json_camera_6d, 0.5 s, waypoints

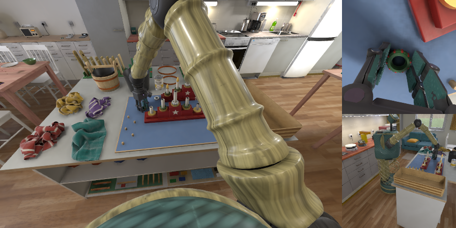R -202 -47 879, 0 73 68, -58 55 -60, 41. Base. Head -20 43. Camera 593, 0 -73 -68
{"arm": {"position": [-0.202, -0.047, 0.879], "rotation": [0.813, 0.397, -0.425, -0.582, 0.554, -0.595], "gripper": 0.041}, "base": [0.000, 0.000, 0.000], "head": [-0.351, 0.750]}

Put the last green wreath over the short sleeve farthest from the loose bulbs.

{"arm": {"position": [-0.200, -0.065, 0.860], "rotation": [0.823, 0.387, -0.415, -0.568, 0.560, -0.603], "gripper": 0.037}, "base": [0.000, 0.000, 0.000], "head": [-0.350, 0.750]}
